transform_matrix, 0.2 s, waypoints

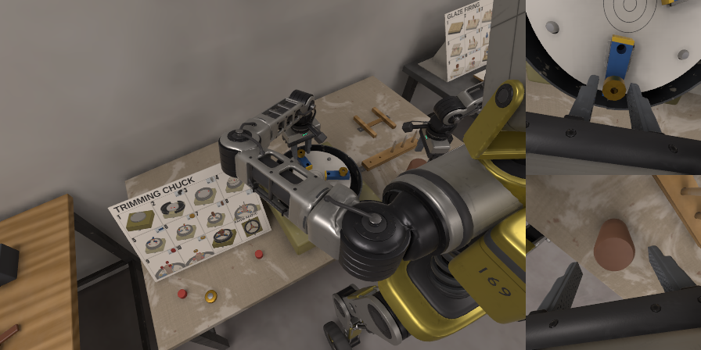R 292 -261 132, 0 0 -100, 87 -49 0, 84. L 486 88 182, 0 0 -100, 2 100 0, 37. Base. Camera -45 385 895, 57 -16 -80, -42 -90 -12
right matrix: 0.492 0.871 0.000 0.292 0.871 -0.492 0.001 -0.261 0.001 -0.001 -1.000 0.132; gripper: 0.084
left matrix: -1.000 0.020 -0.003 0.486 0.020 1.000 0.002 0.088 0.003 0.002 -1.000 0.182; gripper: 0.037
base: 0.000 0.000 0.000

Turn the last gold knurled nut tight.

right matrix: 0.492 0.871 0.000 0.292 0.871 -0.492 0.001 -0.261 0.001 -0.001 -1.000 0.133
left matrix: -0.892 -0.451 -0.004 0.486 -0.451 0.892 0.000 0.088 0.003 0.002 -1.000 0.182
